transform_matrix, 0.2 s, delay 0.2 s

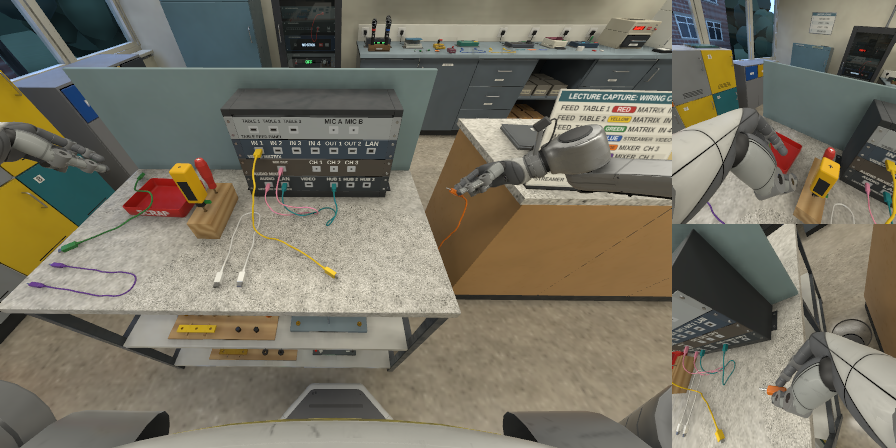R 597 -325 1027, -30 85 -43, 81 -1 -59, 2, tips 16 35 134, 19 57 136, 7 48 68, -11 47 60. L 519 473 1163, 46 -45 -77, -71 -71 0, 18, tips 15 -27 134, 16 -75 135, 7 -47 80, -11 -43 71. Base. Head 0 48. Camera 133 0 1410, 67 0 -74, 0 -100 0
right matrix: 0.504 0.809 -0.303 0.597 0.523 -0.007 0.852 -0.325 0.687 -0.588 -0.427 1.027; gripper: 0.002; thumb: 0.016 0.035 0.134; index: 0.019 0.057 0.136; middle: 0.007 0.048 0.068; ring: -0.011 0.047 0.060
left matrix: 0.542 -0.706 0.456 0.519 -0.541 -0.709 -0.452 0.473 0.642 -0.002 -0.766 1.163; gripper: 0.018; thumb: 0.015 -0.027 0.134; index: 0.016 -0.075 0.135; middle: 0.007 -0.047 0.080; ring: -0.011 -0.043 0.071
base: 0.000 0.000 0.000
head: 0.001 0.836

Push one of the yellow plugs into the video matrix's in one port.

right matrix: 0.504 0.808 -0.303 0.597 0.523 -0.007 0.852 -0.321 0.687 -0.589 -0.426 1.028; gripper: 0.000; thumb: 0.023 0.051 0.129; index: 0.021 0.041 0.129
left matrix: 0.542 -0.706 0.456 0.519 -0.541 -0.709 -0.453 0.473 0.643 -0.001 -0.766 1.162; thumb: 0.014 -0.027 0.134; index: 0.016 -0.074 0.135
base: 0.000 -0.003 0.000
head: 0.001 0.833
